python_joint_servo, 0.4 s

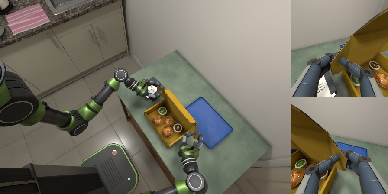R joints 12 1 108 68 -87 33, 613 -153 1046, 84 38 -38, 44 -89 8, 0, tips 0 -8 144, 12 7 146, -12 12 147. L joints 12 1 108 68 -87 33, 613 151 1047, 84 -39 -37, -45 -89 -8, 1, tips 0 8 143, 12 -7 146, -12 -13 146. Torso joints 688. Base. Camera 308 -145 1830, 24 35 -90, 84 -55 1
right.servo_j([0.213, 0.026, 1.892, 1.181, -1.525, 0.575])
right.gripper.move(0.000)
right.move_thumb(0.000, -0.008, 0.144)
right.move_index(0.012, 0.007, 0.146)
right.move_middle(-0.012, 0.012, 0.147)
left.servo_j([0.211, 0.026, 1.891, 1.185, -1.527, 0.572])
left.gripper.move(0.001)
left.move_thumb(0.000, 0.008, 0.143)
left.move_index(0.012, -0.007, 0.146)
left.move_middle(-0.012, -0.013, 0.146)
torso.move(0.688)
base.move(0.000, 0.000, 0.000)

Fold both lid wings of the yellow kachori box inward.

right.servo_j([0.087, -0.120, 2.018, 1.084, -1.186, 0.728])
right.move_thumb(0.000, 0.000, 0.140)
right.move_index(0.012, -0.003, 0.141)
right.move_middle(-0.012, 0.000, 0.142)
left.servo_j([0.085, -0.120, 2.020, 1.083, -1.192, 0.727])
left.gripper.move(0.000)
left.move_thumb(0.000, 0.001, 0.140)
left.move_index(0.012, 0.001, 0.142)
left.move_middle(-0.012, -0.002, 0.142)
